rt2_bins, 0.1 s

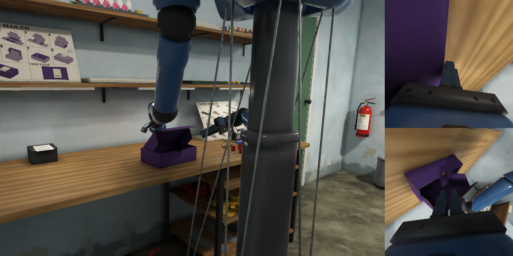R 441 -122 160, 42 79 -44, -60 61 52, 12. L 663 27 74, 29 -20 -93, 95 16 27, 0. Base. Camera -677 590 424, 85 -49 -17, -50 -87 2

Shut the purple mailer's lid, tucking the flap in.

0 128 141 132 109 127 119 234 128 128 128 128 128 128 255 128 128 128
